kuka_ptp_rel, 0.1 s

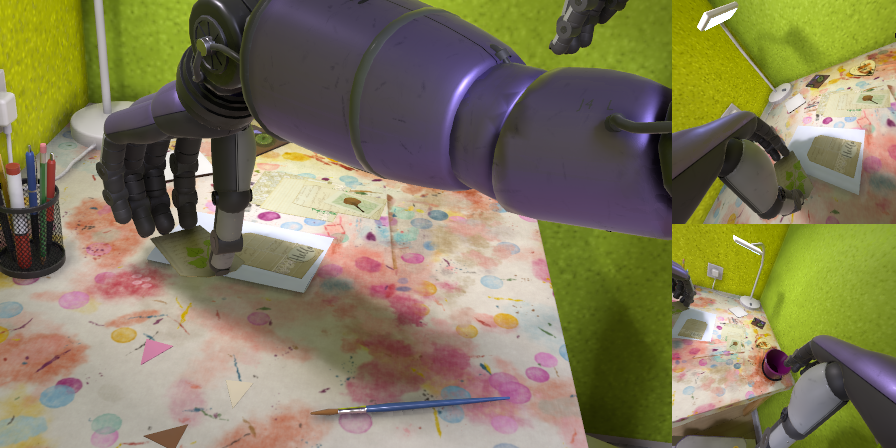R joints -15 4 -56 135 -45 -101 58, 347 -52 261, 1 8 -100, 94 -34 -2, 168, tips 26 -19 216, 37 182 218, 7 183 219, -22 184 213, -49 181 180. L joints 9 33 -21 92 39 -49 -9, 710 398 71, 3 -1 -100, -90 43 -3, 81, tips 27 -28 217, 36 -133 219, 7 -137 220, -22 -130 213, -48 -133 191. Torso joints 747. Camera 156 1092 591, 41 -77 -49, -86 -50 7

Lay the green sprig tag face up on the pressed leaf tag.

L: PTP_REL {A1 -0.43, A2 -1.11, A3 0.29, A4 1.14, A5 -2.80, A6 -1.03, A7 2.68}
L: GRIP(66.0)
